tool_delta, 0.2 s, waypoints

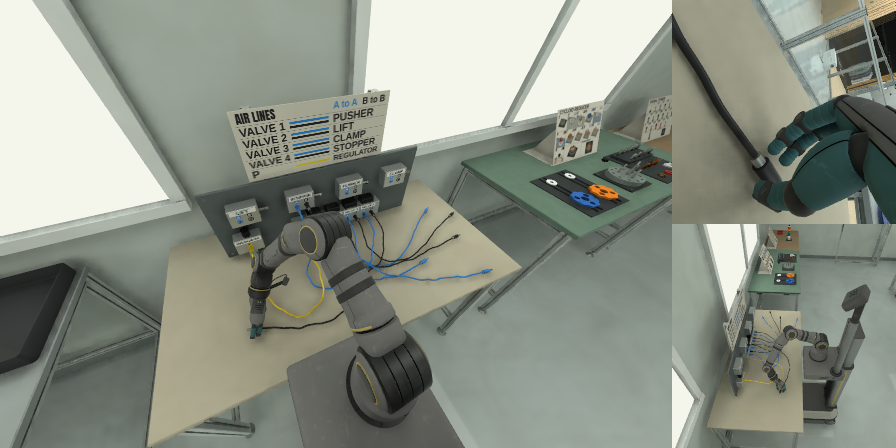R -252 741 259, -31 94 -13, 10 -10 -99, 24, tips 13 22 104, 20 58 106, 6 58 105. Base. Camera 759, 0 72 69, 100 0 0

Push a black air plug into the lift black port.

R502500505500500500499t500500500i500500500m500500500 B500500500
